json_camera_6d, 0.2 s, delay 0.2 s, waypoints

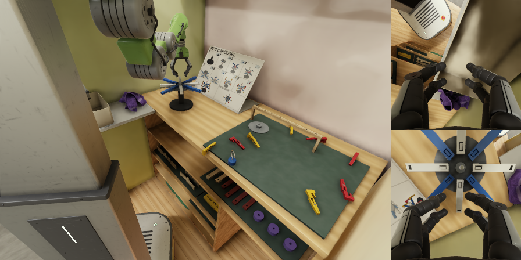R -82 -325 1092, 0 81 58, -99 8 -12, 35, tips 18 -26 146, 18 25 146, -18 25 146, -18 -26 146. L -523 -135 857, 5 74 67, -88 -29 39, 38, tips 18 27 147, 18 -27 147, -18 -27 147, -18 27 147. Base. Camera 558, 0 -80 -60
{"right": {"position": [-0.082, -0.325, 1.092], "rotation": [0.147, 0.575, -0.805, -0.989, 0.084, -0.121], "gripper": 0.035, "thumb": [0.018, -0.026, 0.146], "index": [0.018, 0.025, 0.146], "middle": [-0.018, 0.025, 0.146], "ring": [-0.018, -0.026, 0.146]}, "left": {"position": [-0.523, -0.135, 0.857], "rotation": [-0.481, 0.608, -0.631, -0.875, -0.292, 0.386], "gripper": 0.038, "thumb": [0.018, 0.027, 0.147], "index": [0.018, -0.027, 0.147], "middle": [-0.018, -0.027, 0.147], "ring": [-0.018, 0.027, 0.147]}, "base": [0.000, 0.000, 0.000]}

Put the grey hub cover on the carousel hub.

{"right": {"position": [-0.047, -0.331, 1.059], "rotation": [0.224, 0.566, -0.793, -0.974, 0.130, -0.183], "gripper": 0.060, "thumb": [0.018, -0.038, 0.147], "index": [0.018, 0.038, 0.147], "middle": [-0.018, 0.038, 0.147], "ring": [-0.018, -0.038, 0.147]}, "left": {"position": [-0.522, -0.135, 0.857], "rotation": [-0.481, 0.609, -0.631, -0.875, -0.292, 0.386], "gripper": 0.038, "thumb": [0.018, 0.027, 0.147], "index": [0.018, -0.027, 0.147], "middle": [-0.018, -0.027, 0.147], "ring": [-0.018, 0.027, 0.147]}, "base": [0.000, 0.000, 0.000]}
